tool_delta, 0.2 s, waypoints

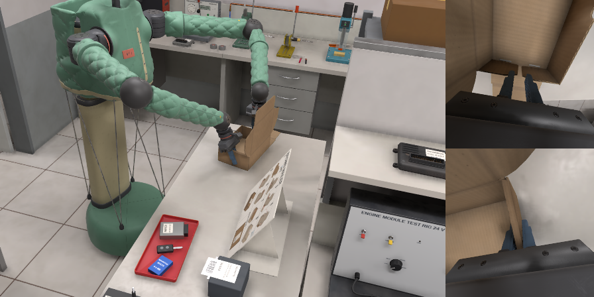R 109 1150 1656, 37 91 -21, -50 0 -87, 11. L 217 1099 1871, 1 100 0, -85 1 53, 23. Base. Camera 1180, 2 55 84, 100 -4 0

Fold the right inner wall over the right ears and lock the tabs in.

R499499502500500500489 L500502512499500500503 B500500500
